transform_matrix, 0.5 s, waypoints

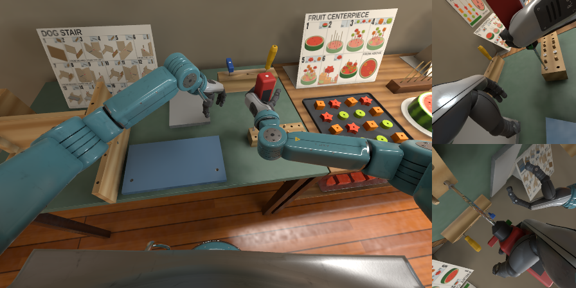R 595 -160 995, 81 -59 -2, 59 81 2, 6, tips 8 18 125, 20 42 107, 5 34 97. L 590 16 915, 1 0 -100, -80 60 0, 59, tips 16 -10 124, 21 -83 125, 4 -83 125. Base. Camera 133 1 1367, 56 1 -83, 2 -100 0
right matrix: -0.002 0.589 0.808 0.595 0.030 0.808 -0.588 -0.160 -1.000 0.023 -0.019 0.995; gripper: 0.006; thumb: 0.008 0.018 0.125; index: 0.020 0.042 0.107; middle: 0.005 0.034 0.097
left matrix: -0.605 -0.796 0.007 0.590 -0.796 0.605 0.003 0.016 -0.007 -0.004 -1.000 0.915; gripper: 0.059; thumb: 0.016 -0.010 0.124; index: 0.021 -0.083 0.125; middle: 0.004 -0.083 0.125
base: 0.000 0.000 0.000

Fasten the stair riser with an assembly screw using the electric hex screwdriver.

right matrix: -0.006 0.590 0.808 0.595 0.031 0.807 -0.589 -0.161 -1.000 0.021 -0.023 0.991; gripper: 0.000; thumb: 0.011 0.045 0.122; index: 0.019 0.033 0.101; middle: 0.005 0.029 0.092
left matrix: -0.605 -0.796 0.007 0.590 -0.796 0.605 0.003 0.016 -0.006 -0.003 -1.000 0.915; gripper: 0.058; thumb: 0.015 -0.010 0.124; index: 0.021 -0.083 0.126; middle: 0.004 -0.084 0.126
